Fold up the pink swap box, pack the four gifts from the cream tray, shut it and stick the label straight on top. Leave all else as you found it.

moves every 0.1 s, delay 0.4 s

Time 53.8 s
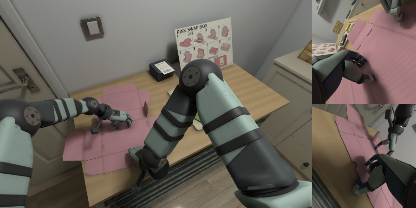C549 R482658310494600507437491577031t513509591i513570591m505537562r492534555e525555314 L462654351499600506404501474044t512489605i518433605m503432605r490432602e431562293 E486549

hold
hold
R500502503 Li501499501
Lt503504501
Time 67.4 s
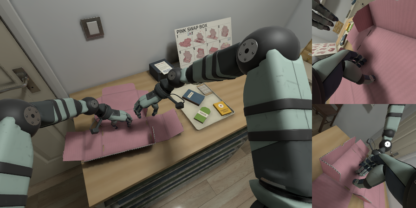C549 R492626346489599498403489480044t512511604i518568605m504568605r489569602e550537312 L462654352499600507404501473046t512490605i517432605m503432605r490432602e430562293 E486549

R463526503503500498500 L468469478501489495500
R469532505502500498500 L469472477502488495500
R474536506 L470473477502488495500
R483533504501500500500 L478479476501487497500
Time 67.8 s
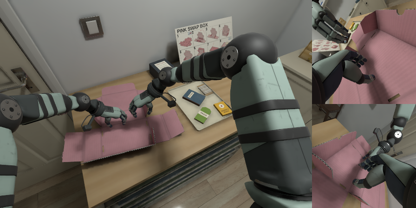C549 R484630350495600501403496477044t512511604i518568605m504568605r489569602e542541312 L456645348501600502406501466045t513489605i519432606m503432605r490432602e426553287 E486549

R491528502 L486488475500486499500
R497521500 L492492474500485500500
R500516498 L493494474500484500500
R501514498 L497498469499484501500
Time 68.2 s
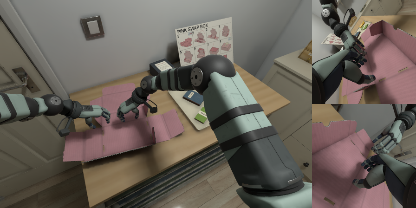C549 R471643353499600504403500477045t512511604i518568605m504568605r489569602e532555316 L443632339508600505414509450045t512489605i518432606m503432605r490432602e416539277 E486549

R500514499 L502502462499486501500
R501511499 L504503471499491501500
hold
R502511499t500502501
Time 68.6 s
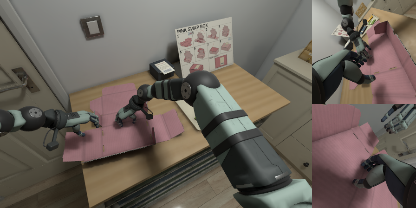C549 R468653354499600504403500477045t512511604i518568605m504568605r489569602e529565317 L438628330508599507425511434045t512489605i518432606m503432605r490432602e413529267 E486549

Rt500503501i500501501 L500501502
Ri500502501 L500500499
Rt499504501 L503503485500495500500
L506508468500488500500
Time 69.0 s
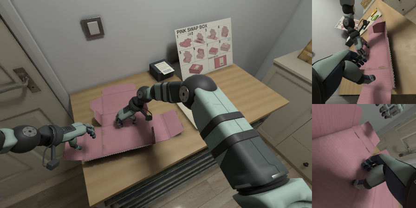C549 R467655355498600505403500477046t513509604i517567605m504568605r489569602e528567319 L438629318505600508438509422045t512489605i518432606m503432605r490432602e413525264 E486549

Rt498505500i499503500 L506513467500488500500
L505518477500493500500
L504522490
Ri500503500 L502524499
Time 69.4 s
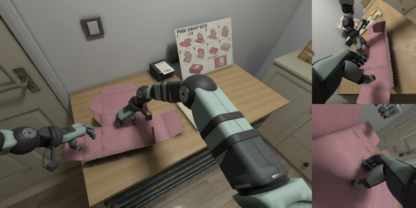C549 R467655355498600505403500477046t514509605i518567605m504568605r489569602e528567318 L438630316505600507440509420045t512489605i518432606m503432605r490432602e413524262 E486549

L499524509
Rt498505499 L497523516
L497513520500503500500
Rt498505500 L498500522500506501500
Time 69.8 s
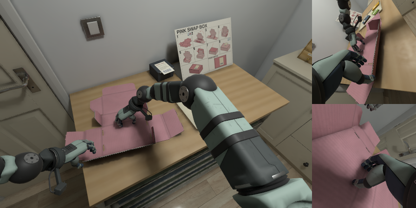C549 R467655355499600505403500477045t513509605i517567605m504568605r489569602e527567318 L440637305504600508450509414045t512489605i518432606m503432605r490432602e409528264 E486549

Rt498506500 L501492523500509500500
L504490524500512500500
L509493524500514500500
L514497522500514500500
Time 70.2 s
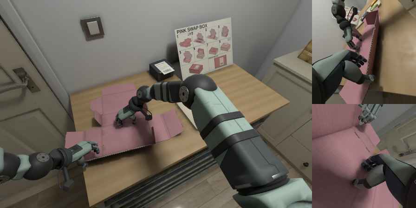C549 R467655355499600505403500477046t513509604i518568605m504568605r489569602e528567318 L439646311505600508449509415045t512489605i518432606m503432605r490432602e408536270 E486549

Rt498506500i500503501 L518502519500514500500
L521506517500515500500t501496500
Rt498507500 L523508512500516500500
L525509508500516499500
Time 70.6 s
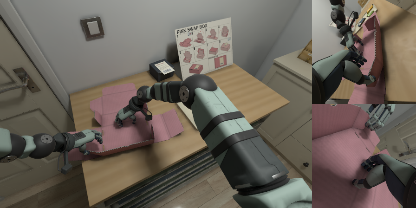C549 R467655355499600505403500477046t513510604i518568605m504568605r489569602e528567318 L441642321506600507435509425047t512492605i518432606m503432605r490432602e412536273 E486549

L526509500500517499500t501496500
L526508493500517500500
Rt497507500 L524509487500514500500
L520510484500510500500t500497500
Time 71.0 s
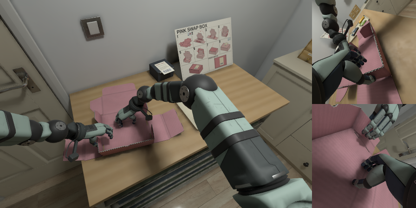C549 R467655355498600505403499477045t513510604i518568606m504568605r489569602e528567318 L450644328507600505419508442047t512491605i518432606m503432605r490432602e417540279 E486549

L512507488500506500500
hold
Ri500502500 L493497506500498499500
L483492515500495499500t501499500
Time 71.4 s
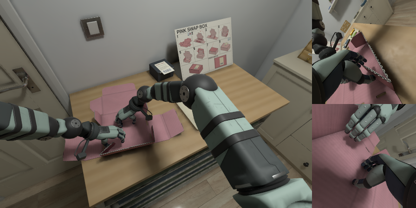C549 R467655355498600505403499477045t513510604i518568606m504568605r489569602e528567318 L461648325508600504408509463045t513489605i518432606m503432605r490432602e423544284 E486549

L475490515500496500500
L472491509500498500500t501501500
Ri500502500 L471492500t501502500
L473492492t500502500
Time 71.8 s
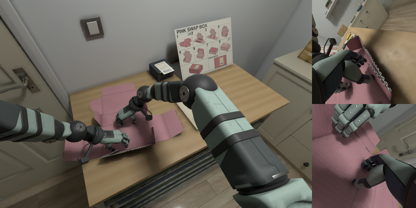C549 R467655355498600505403499477045t513511605i518569606m504568605r489569602e527567318 L463649323508600503406509467043t512487605i518432606m503432605r490432602e423545285 E486549

L481484486
L491474483
Rt496507500 L494472493502501502500t500501500
L492478507505502505500
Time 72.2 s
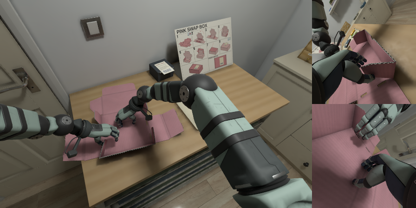C549 R467655355499600505403500477045t513511605i518569606m504568605r489569602e527567318 L452645327508600504408509463043t513488605i518432606m503432605r490432602e418543281 E486549

Ri500502500 L488486522508503508500
L485492533511504509500
L485497539512504508500
Rt497506499i500501500 L485501542511504507500
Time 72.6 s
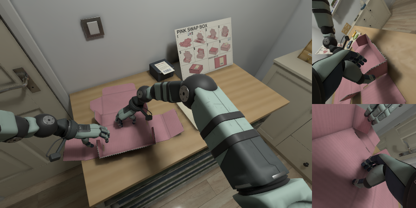C549 R467655355499600505403500477045t513510605i518568605m504568605r489569602e527567318 L446635321507600506407509464044t513489605i518432606m503432605r490432602e416534275 E486549

L486505543510503506500
L486508545509502504500
L486509545509502503500
Rt497507499 L486509544509501503500
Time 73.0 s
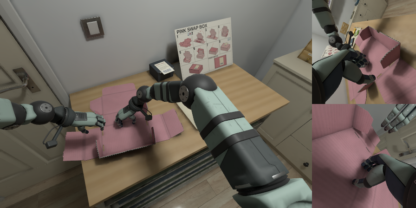C549 R467655355499600505403500477045t513510605i517568605m504568605r489569602e527567318 L440630334496598521405502469045t513489605i518432606m503432605r490432602e419533276 E486549

L491506529506501502500
L497503511
R501511498500500500500 L500500502501500500500
Rt496508500
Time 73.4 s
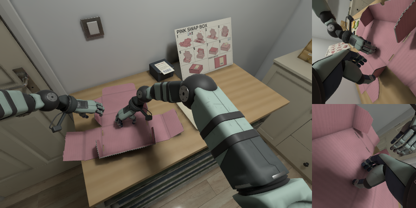C549 R467655355499600505403500477045t513510604i517568605m504568605r489569602e527567318 L434633354491594534404500473045t513489605i518432606m503432605r490432602e418544282 E486549

hold
R501511499 L499501500
L499502500
L499503501
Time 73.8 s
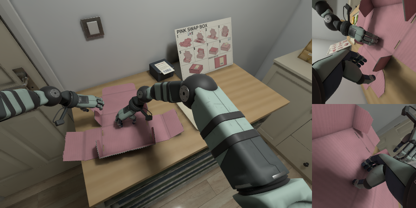C549 R467655355498600505403500477045t513510604i518568605m504568605r489569602e527567318 L432634362489591539403500474045t513489605i518432606m503432605r490432602e418550285 E486549

L499502502
Ri500501501
hold
Ri501500501
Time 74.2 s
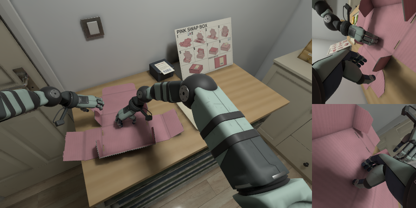C549 R467655355499600505403500477045t512510604i517568605m504568605r489569602e527567318 L431635362489591539403500474045t513489605i518432606m503432605r490432602e418550285 E486549

R501511499t497506500i501502500m500502500r500501500 L500502500t500498500i500502499m500502500r500502500
R500506498502500499500t497502500i500506500m500506500r500505500 L500507500t500495500i500506499m500505500r500505500
R501502497505500499500t497497501i500511500m500509501r500508500 L499512501m500505500
R501498495506500499500t498489500i500517499m500510500r500511500 L499514500t500495500i500505500m500505500r500505500
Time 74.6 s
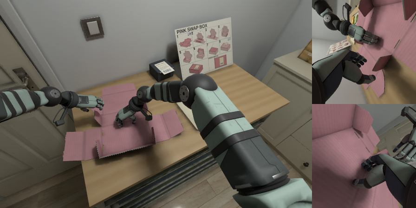C549 R467655355498600505403500477045t512511604i518568605m504568605r489569602e527567318 L431635362489591539403500474045t513489605i518432606m503432605r490432602e418551285 E486549

R501495493506500499500t502487500i500519499m500508500 L500513498t500496500i500504500m500505500r500505500
R502495488504500499500t503490500i500513498 L501512498t500496500i500504500m500505500r500505500
R504496485t503494500i500499500 L501512498t500496500i500504500m500505500r500505500
R505498484i500494501 L501513498t500496500i500504500m500505500r500505500
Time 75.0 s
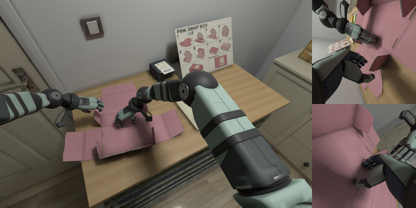C549 R467654354499600510403501477050t510510605i518572606m504575605r489575602e527564316 L431638362489591539403500474036t513485605i518438605m503436605r490436602e418552284 E486549

R504499485i500493501 L501512499t500496500i500504500m500505500r500505500
R503500485 L501508500t500495500i500504500m500505500r500505500
R503500485e503496500 Lt500495500i500504500m500505500r500505500
R503503490e502501501 Lt500495500i500504500m500505500r500506500
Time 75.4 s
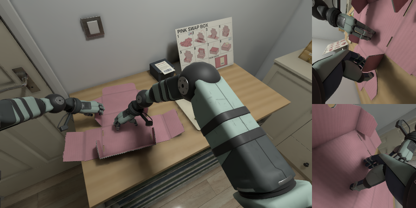C549 R468653350500599514403503478073t512499605i518587604m503581605r489581602e526557314 L432644361490591539403500474027t513481605i518442605m503442605r490441602e418556285 E486549

R502505496e500506502 Lt500495500i500504500m500505500r500506500
R501507498 Lt500495500i500504500m500505500r500506500
R501508500 Lt499495500i500504500m500505500r500506500
R502511500 L501500499t499495500i500504500m500505500r500505500
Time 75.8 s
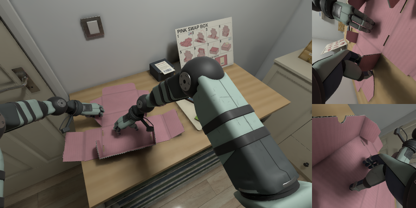C549 R470653343500599514403503477070t513498605i518581605m503581605r489581602e526553313 L431647361490591539403500474015t513476605i518447605m503448605r490448602e418559286 E486549

R502513500 Lt500495500i500504500m500505500
R501513500i500501500 Lt500494500i500505501
Lt500499499i500505500m500501499
Lt501492497i500503498m500503498r500504500
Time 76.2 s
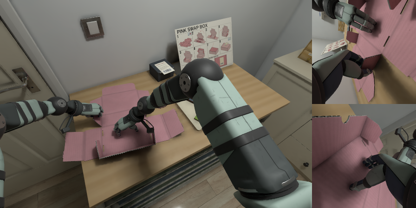C549 R469655343498599514403502477070t513498605i518580605m503581605r489581602e526554314 L431647362489591539403500474004t513470605i518452605m503454606r490455603e418560287 E486549

Lt502486494i499506496m500505497
Rt500501499 Lt502480492i499508495m501506497
Lr501504498
L500498498t502482493
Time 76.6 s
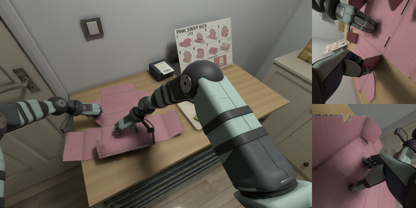C549 R468655344497599514403500477070t513497605i518580605m503581605r489581602e526556315 L431647362489591539403500474001t512469605i518455606m503456606r490458603e417560288 E486549

Ri499501501 L502493493
L504489489i500507497
L505489486e499481494
Rt500501501 L506490484
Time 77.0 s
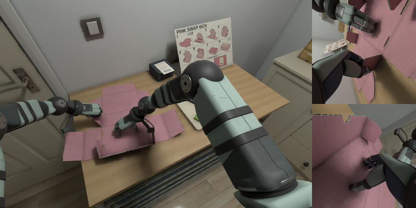C549 R468655344496599513403500477070t513498604i518580605m503581605r489581602e526556315 L431647362489591540403500474000t513467604i517455605m504457605r489459603e417560288 E486549

R502512499 L506491483i499505498
Ri499497500 L507492483t502480492
L507495483
Ri499496500 L507497482t503480492m500504498r501504498
